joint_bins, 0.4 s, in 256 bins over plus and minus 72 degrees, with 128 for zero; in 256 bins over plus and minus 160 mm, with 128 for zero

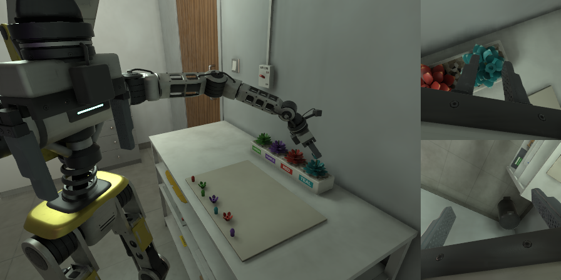R joints 145 48 -114 110 -51 97 -124, 349 -203 450, 0 0 -100, 0 100 0, 110. L joints 87 49 -115 47 -84 34 19, 646 505 155, 57 15 -81, 27 -96 0, 33. Torso joints 468. Base. Camera 583 -373 583, -37 83 -41, 92 38 -5

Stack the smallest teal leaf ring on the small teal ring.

128 128 128 128 128 128 128 255 124 125 131 120 133 128 122 66 128 128 128 128
